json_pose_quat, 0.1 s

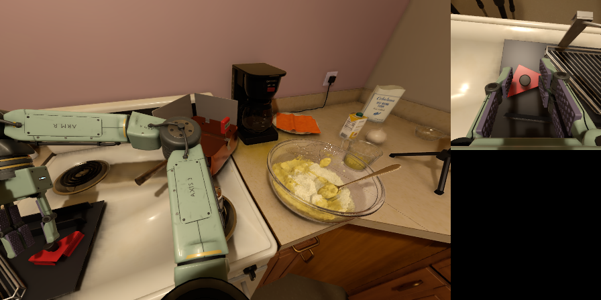R 494 319 1008, -57 -6 -82, -11 99 0, 38. Base. Camera 238 -26 1359, 75 -23 -62, -30 -95 0
{"arm": {"position": [0.494, 0.319, 1.008], "rotation": [0.301, 0.050, -0.952, 0.018], "gripper": 0.038}, "base": [0.000, 0.000, 0.000]}

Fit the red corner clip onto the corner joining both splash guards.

{"arm": {"position": [0.495, 0.318, 0.988]}}
